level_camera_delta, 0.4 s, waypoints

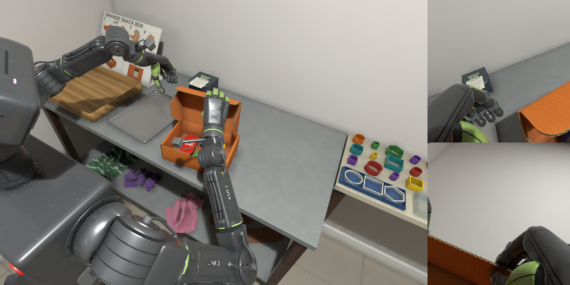R 10 464 670, -4 29 96, 10 -95 30, 0, tips 17 48 120, 18 59 125, 3 59 125, -13 58 123, -28 59 109. L -139 472 761, 33 94 -13, -47 4 -88, 55, tips 15 -12 124, 21 -82 125, 4 -82 125, -12 -83 122, -28 -84 109. Base. Camera 1564, 4 70 71, 100 -6 0

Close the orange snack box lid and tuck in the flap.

R505540507531501491500t503525485i502480492m501489495r501491497l500498499 L539477483513495536504t500502500i500498500m500498500r500498500l501498500 B500500500
